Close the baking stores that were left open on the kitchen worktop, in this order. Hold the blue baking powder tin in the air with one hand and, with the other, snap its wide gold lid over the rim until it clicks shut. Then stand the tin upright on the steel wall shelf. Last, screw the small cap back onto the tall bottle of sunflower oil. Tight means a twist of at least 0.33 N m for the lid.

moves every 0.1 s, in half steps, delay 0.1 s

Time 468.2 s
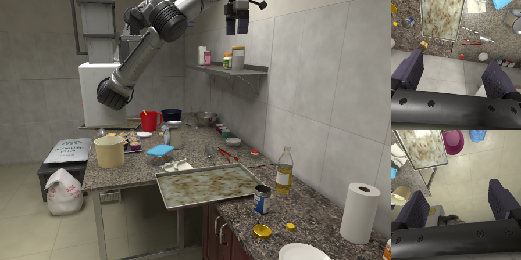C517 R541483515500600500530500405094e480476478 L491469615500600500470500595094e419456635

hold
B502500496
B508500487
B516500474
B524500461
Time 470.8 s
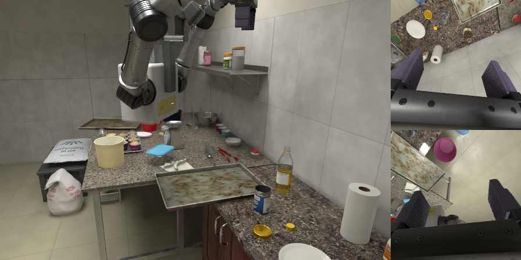C517 R538483452500600500467500406094e467477459 L557469562500600500533500594094e511456621

R500544500e500542500 L500544500e500542500
R500546500e499544498 L500546500e499542503
R500542500e499542498 L500542500e500542500
R500530500e502536503 L500530500e501538497
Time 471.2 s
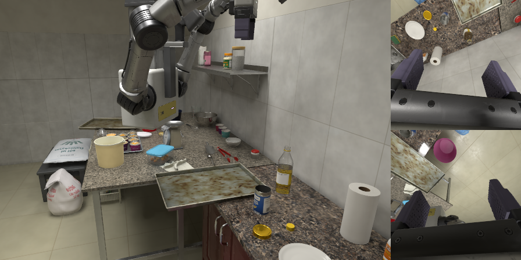C517 R538493452500600500467500406094e466486459 L557478562500600500533500594094e511465621

L500514500e499522496
R500502500
hold
hold
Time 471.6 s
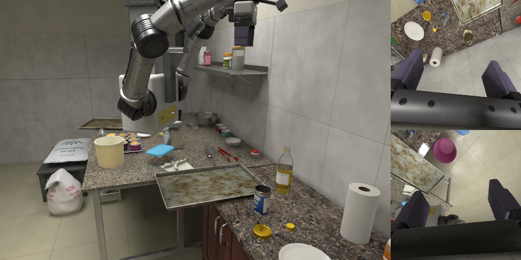C517 R538495452500600500467500406094e467488460 L557481562500600500533500594094e511468621

hold
R494512499503500493500 L503512493493496500500e512502514
R489528498506502484500 L507526481484492501500e519504528
R479554497512504468500 L512550468469486501500e515504541
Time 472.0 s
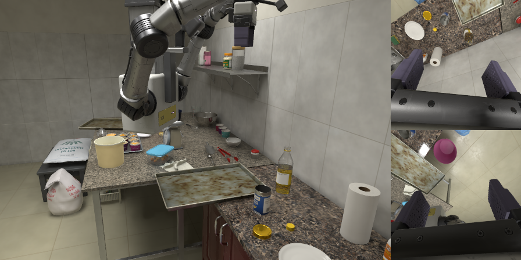C517 R538497452504600501467502406094e462490456 L558483561500600497531503595094e513469623

R470574498515506454500 L518570452457480500500e512504550
R460588498520506443500 L523584444448474501500e516508557
R458594499522506440500 L526588437443472502500e521510558
R459598496523506437500 L529592435441472501500e527516552
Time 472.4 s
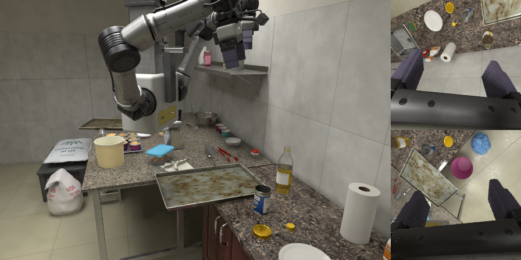C517 R532510452532594510467521408094e444501441 L561495552502596471519528594094e515469631

R457596497525506436500 L530592437438472500500e532520541
R455594497525506436500 L530592440439472502500e537524531
R456594498524506438500 L529592442442470503500
R458594499521504441500 L530594447443472504500
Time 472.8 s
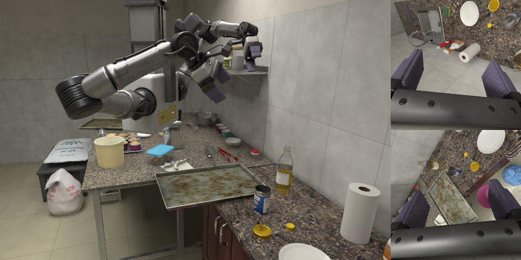C517 R522533451575562523482552417094e413546428 L568517537513571431499570572094e524475640

R461596499517502443500 L527596453447474507500
R468600502515498447500 L526600463452474510500
R476602504510492453500e443654566 L525604469457476514500
R486606507504488459500e465638571 L523606477460480519500
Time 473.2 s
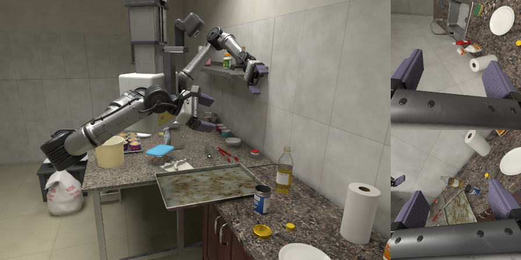C517 R515554451593524529506565424094e398584438 L574537528525543413483590540094e541487639

R493608512497484466500e488634573 L521608484464482522500
R505610518490480473500e515624569 L519608492469484525500
R517608522483474478500e535608561 L517610496473486528500
R527606526476472485500e545580542 L516610502476490528500
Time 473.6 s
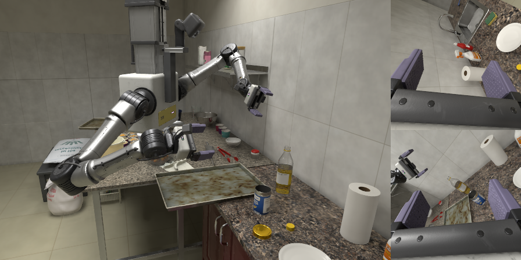C517 R514577454592504540531558425094e400610453 L578560525531525408464592513094e559514639

R533608528470470491500e547554524 L514612507479492530500
R540606531466468499500e552528502 L512612514482496534500
R547604531462466504500e558510486 L511612517484498534500
R553600532457466507500e563496472 L510612522487500535500
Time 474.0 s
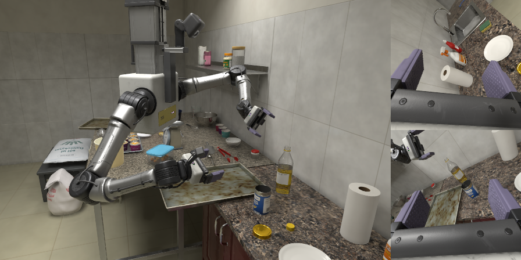C517 R521596460582507557549542424094e408618456 L580581526531519407446584499094e566537643

R557598532453466512500 L507612524489504538500
R560596532451466516500 L506610527490506540500
R561592531449468517500 L504608528492506539500
R560586530449470517500 L503604529493506536500
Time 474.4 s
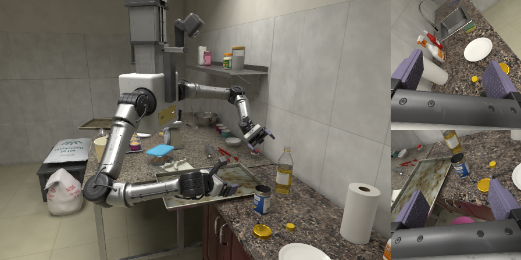C517 R533618467564533569566521428094e424617450 L582604531524518405425566494094e565567652

R558578526452472518500 L502598528494506535500
R558578526450472519500 L504598528494506535500e422650520
R561580527448470520500 L504600528493506536500e417636505
R564582527447468518500 L504604531492506539500e419616494
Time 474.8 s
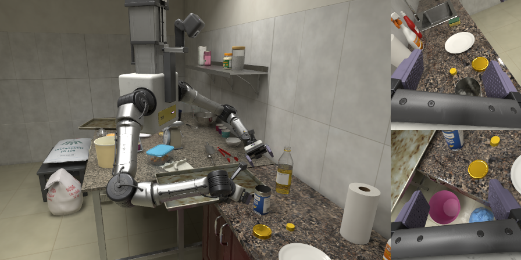C517 R545635473543565563580505440094e444615448 L583625537515519403410543495094e552599658

R566584528446466519500 L504606531493506540500
R568586527444468520500 L504604531492506539500
R570586526444468520500 L504596528493504536500
R566582523446468519500 L503578522494504528500
